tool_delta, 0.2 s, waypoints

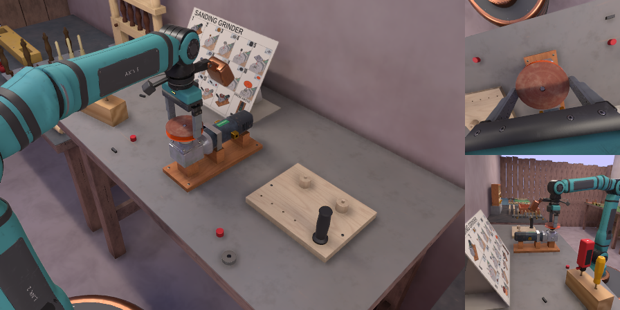R -126 631 911, 0 100 0, -67 0 74, 101. Base. Camera 810, 0 63 78, 100 0 0

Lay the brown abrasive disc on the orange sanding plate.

R500500510500500500498 B500500500
